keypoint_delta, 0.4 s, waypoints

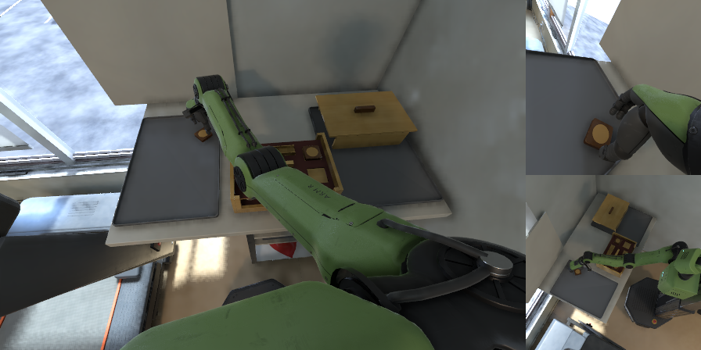R -216 549 564, 1 100 0, -66 0 75, 59, tips 15 10 124, 24 83 125, 6 84 125, -10 40 66. Base. Camera 601, 0 84 54, 100 0 0

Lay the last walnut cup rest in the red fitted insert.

R496503498504499495497500501t500500500i500500500m500500500r500500500 B500500500
